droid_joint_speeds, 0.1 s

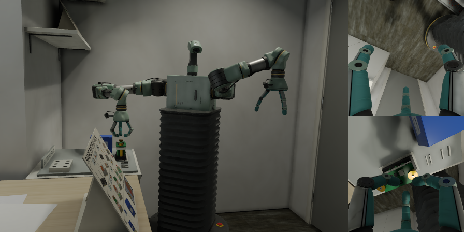R joints 76 69 -82 135 -132 110 52, 342 -307 127, 0 0 -100, -92 38 0, 30, tips 0 -22 132, 20 12 132, -20 12 132. L joints 98 1 66 107 18 143 101, 330 501 334, 0 0 -100, 0 -100 0, 142, tips 0 82 147, 71 -41 147, -71 -41 147. Torso joints 328. Base. Camera 1740 537 470, -93 -35 -13, -36 93 3

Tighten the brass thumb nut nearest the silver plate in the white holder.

[0.20, -0.11, -0.24, -0.10, 0.07, -0.10, -1.70, 0.79, 0.000, 0.000, 0.000, 0.000, 0.000, 0.000, 0.000, 0.000, 0.000, 0.00, 0.00, 0.00, 0.00, 0.00, 0.00, 0.00, 0.00, 0.000, 0.000, 0.000, 0.000, 0.000, 0.000, 0.000, 0.000, 0.000, 0.000, 0.000, 0.000, 0.00]
